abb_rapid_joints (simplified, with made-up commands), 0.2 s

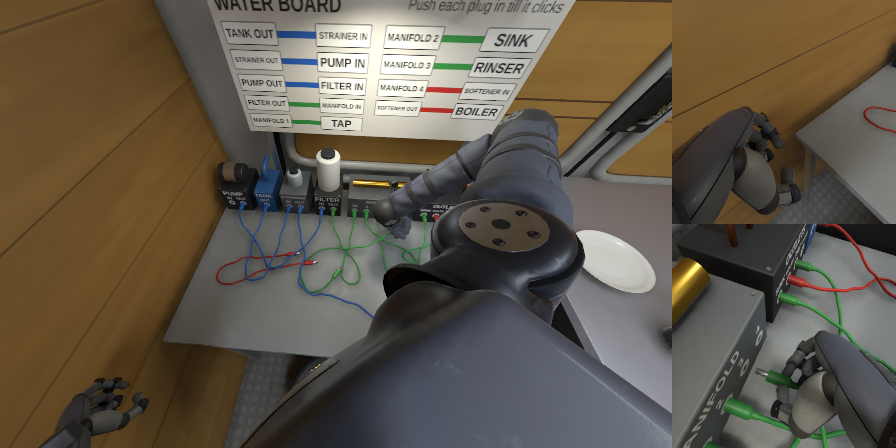R joints 69 79 -124 111 39 -69 -153, 315 -517 36, 47 -14 -87, -71 -65 -28, 3, tips 17 34 106, 18 58 108, 7 45 63, -10 43 56, -22 42 51. L joints -32 37 5 139 23 -56 59, 369 242 152, 18 -46 -87, -93 -36 0, 14, tips 17 -27 106, 17 -67 108, 7 -43 75, -10 -40 66, -22 -39 59. Torso joints 801. Base. Head -43 54. Camera 103 -50 702, 43 -40 -81, -68 -73 0
T_ROB_R: MoveAbsJ [69.3,79.3,-124.1,110.9,39.4,-68.8,-152.8], v10, fine, tool0;
T_ROB_R: g_MoveTo 2.9;
T_ROB_R: Set_thumb [17.3,33.7,106.2];
T_ROB_R: Set_index [18.2,58.3,108.2];
T_ROB_R: Set_middle [6.6,44.9,62.7];
T_ROB_R: Set_ring [-10.0,43.3,55.7];
T_ROB_R: Set_little [-21.8,41.6,50.8];
T_ROB_L: MoveAbsJ [-32.0,37.3,4.9,139.4,23.4,-56.5,59.1], v10, fine, tool0;
T_ROB_L: g_MoveTo 13.6;
T_ROB_L: Set_thumb [17.2,-26.6,106.5];
T_ROB_L: Set_index [17.4,-67.0,107.5];
T_ROB_L: Set_middle [6.7,-43.4,74.7];
T_ROB_L: Set_ring [-9.9,-40.0,66.2];
T_ROB_L: Set_little [-21.6,-38.8,59.3];
Set_torso [800.9];
Set_base [0.0,0.0,0.0];
Set_head [-43.1,54.3];

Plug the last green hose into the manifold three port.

T_ROB_R: MoveAbsJ [69.8,79.4,-123.6,109.2,41.1,-67.7,-155.4], v50, fine, tool0;
T_ROB_R: g_MoveTo 0.0;
T_ROB_R: Set_thumb [17.4,38.9,103.8];
T_ROB_R: Set_index [19.3,51.7,104.8];
T_ROB_R: Set_middle [6.6,44.6,63.4];
T_ROB_R: Set_ring [-10.2,43.6,55.5];
T_ROB_R: Set_little [-21.4,41.6,50.7];
T_ROB_L: g_MoveTo 13.8;
T_ROB_L: Set_thumb [17.2,-26.7,106.5];
T_ROB_L: Set_index [17.2,-66.2,107.5];
T_ROB_L: Set_middle [6.7,-43.4,74.8];
T_ROB_L: Set_ring [-9.9,-40.4,66.1];
T_ROB_L: Set_little [-21.2,-38.8,58.9];
Set_head [-43.0,54.3];
